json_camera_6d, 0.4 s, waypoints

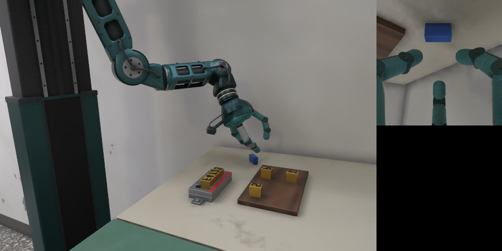R 208 51 839, 58 76 28, 23 -49 84, 49, tips 0 -33 153, 28 16 152, -29 16 153. Camera 1129, -4 -97 -22
{"arm": {"position": [0.208, 0.051, 0.839], "rotation": [-0.780, 0.424, 0.460, 0.232, -0.486, 0.842], "gripper": 0.049, "thumb": [0.000, -0.033, 0.153], "index": [0.028, 0.016, 0.152], "middle": [-0.029, 0.016, 0.153]}}

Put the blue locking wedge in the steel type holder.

{"arm": {"position": [0.209, 0.080, 0.844], "rotation": [-0.777, 0.422, 0.466, 0.240, -0.486, 0.840], "gripper": 0.049, "thumb": [0.000, -0.032, 0.152], "index": [0.028, 0.016, 0.152], "middle": [-0.028, 0.016, 0.153]}}
